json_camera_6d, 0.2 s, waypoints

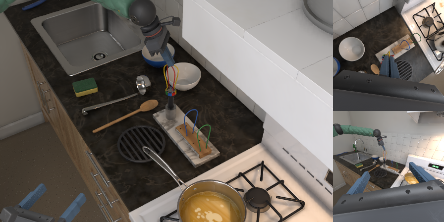R -239 188 930, 45 -56 70, 87 9 -49, 110. L 14 -171 1447, 43 70 57, -22 69 -69, 2. Camera 1192, -1 -70 -71
{"right": {"position": [-0.239, 0.188, 0.930], "rotation": [-0.215, -0.823, -0.526, 0.868, 0.086, -0.489], "gripper": 0.110}, "left": {"position": [0.014, -0.171, 1.447], "rotation": [0.875, -0.175, -0.452, -0.217, 0.693, -0.688], "gripper": 0.002}}

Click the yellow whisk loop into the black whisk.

{"right": {"position": [-0.239, 0.188, 0.930], "rotation": [-0.214, -0.823, -0.526, 0.867, 0.088, -0.491], "gripper": 0.110}, "left": {"position": [0.014, -0.169, 1.450], "rotation": [0.879, -0.181, -0.441, -0.202, 0.696, -0.689], "gripper": 0.022}}
